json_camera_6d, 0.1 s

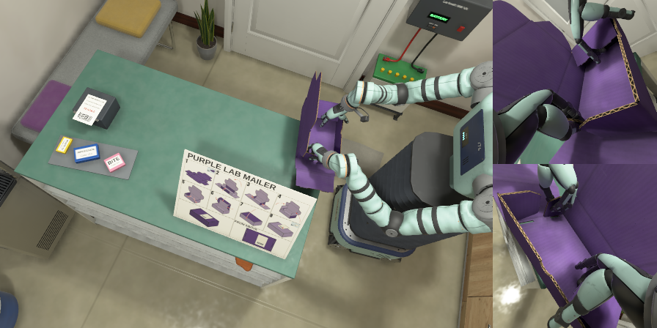R 348 -163 1371, 21 36 91, -98 9 18, 76, tips 12 -11 103, 18 89 104, -3 66 107. L 247 -28 1313, -25 31 92, 48 86 -17, 0, tips 6 -37 102, 18 -39 104, 5 -51 107. Base. Camera 2101, 8 -38 -92
{"right": {"position": [0.348, -0.163, 1.371], "rotation": [0.020, 0.927, -0.374, -0.978, 0.095, 0.184], "gripper": 0.076, "thumb": [0.012, -0.011, 0.103], "index": [0.018, 0.089, 0.104], "middle": [-0.003, 0.066, 0.107]}, "left": {"position": [0.247, -0.028, 1.313], "rotation": [0.840, -0.403, 0.363, 0.484, 0.859, -0.165], "gripper": 0.000, "thumb": [0.006, -0.037, 0.102], "index": [0.018, -0.039, 0.104], "middle": [0.005, -0.051, 0.107]}, "base": [0.000, 0.000, 0.000]}

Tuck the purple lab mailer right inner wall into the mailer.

{"right": {"position": [0.348, -0.164, 1.374], "rotation": [0.003, 0.927, -0.375, -0.977, 0.084, 0.198], "gripper": 0.078, "thumb": [0.013, -0.010, 0.104], "index": [0.017, 0.090, 0.104], "middle": [-0.006, 0.073, 0.107]}, "left": {"position": [0.244, -0.021, 1.318], "rotation": [0.837, -0.406, 0.366, 0.492, 0.852, -0.178], "gripper": 0.000, "thumb": [0.018, -0.065, 0.085], "index": [0.015, -0.022, 0.092], "middle": [0.004, -0.033, 0.099]}, "base": [0.000, 0.000, 0.000]}
